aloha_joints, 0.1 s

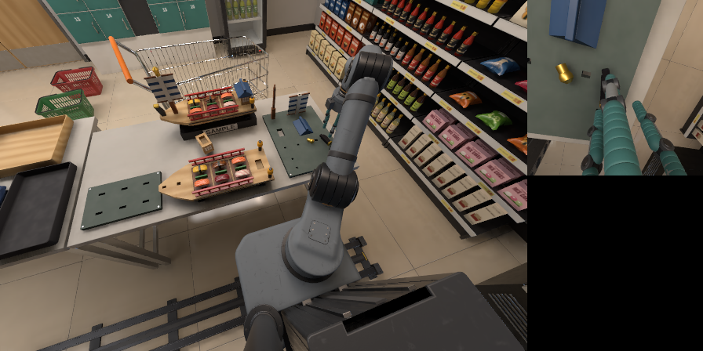R joints 39 -3 46 77 -17 66 -113, 549 -364 69, 2 0 -100, 85 -52 2, 55. Torso joints 724. Base. Camera 6 148 727, 50 -16 -85, -30 -95 0
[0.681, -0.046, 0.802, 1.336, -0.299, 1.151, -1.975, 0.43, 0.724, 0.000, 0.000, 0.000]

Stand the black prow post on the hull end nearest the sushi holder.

[0.699, -0.023, 0.826, 1.282, -0.244, 1.228, -1.950, 0.34, 0.724, 0.000, 0.000, 0.000]
